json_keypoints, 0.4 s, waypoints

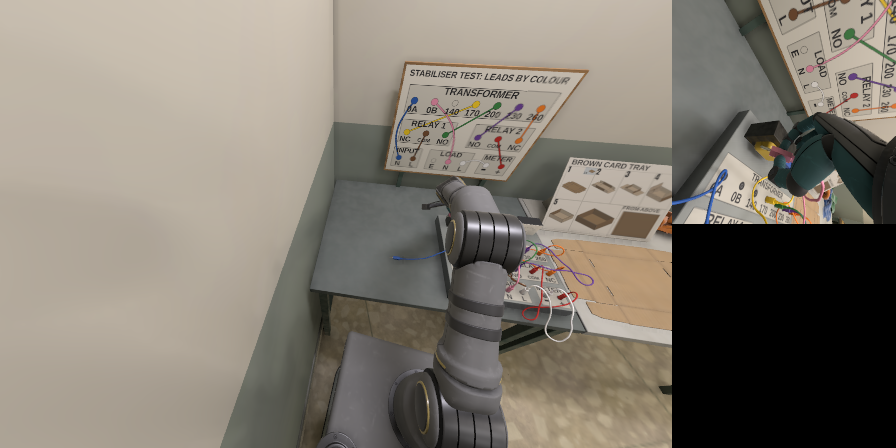R 635 -87 177, -6 -41 -91, 99 -15 0, 2, tips 15 28 90, 17 47 92, 5 38 53. Base. Camera 14 179 763, 62 17 -77, 26 -97 0
{"arm": {"points": [641.8, -37.7, 285.9, 623.8, -85.2, 176.6, 645.4, -88.5, 176.7], "thumb": [14.7, 28.0, 89.7], "index": [16.9, 47.3, 91.9], "middle": [5.3, 37.5, 53.2]}, "base": [0.0, 0.0, 0.000]}

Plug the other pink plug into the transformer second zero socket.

{"arm": {"points": [630.1, -95.0, 229.4, 608.8, -184.9, 152.2, 629.0, -187.3, 152.1], "thumb": [17.8, 39.0, 84.7], "index": [17.7, 35.3, 84.0], "middle": [5.3, 37.5, 53.1]}}
